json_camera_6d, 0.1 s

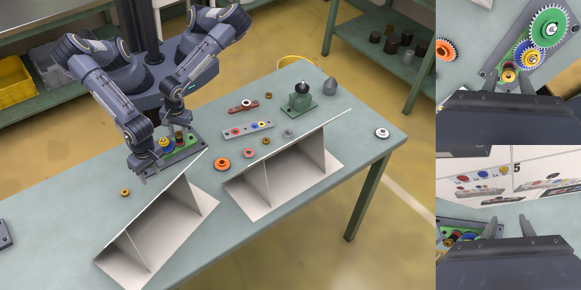R -224 101 1392, 3 66 76, -67 57 -47, 47. L -147 -42 1580, 3 66 75, -93 -26 27, 45. Base. Camera 2091, -3 -66 -75
{"right": {"position": [-0.224, 0.101, 1.392], "rotation": [0.738, 0.496, -0.458, -0.674, 0.570, -0.469], "gripper": 0.047}, "left": {"position": [-0.147, -0.042, 1.580], "rotation": [-0.370, 0.706, -0.604, -0.929, -0.260, 0.265], "gripper": 0.045}, "base": [0.000, 0.000, 0.000]}

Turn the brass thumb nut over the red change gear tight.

{"right": {"position": [-0.224, 0.101, 1.392], "rotation": [0.738, 0.496, -0.458, -0.674, 0.570, -0.470], "gripper": 0.047}, "left": {"position": [-0.147, -0.044, 1.579], "rotation": [-0.117, 0.750, -0.651, -0.993, -0.068, 0.100], "gripper": 0.045}, "base": [0.000, 0.000, 0.000]}
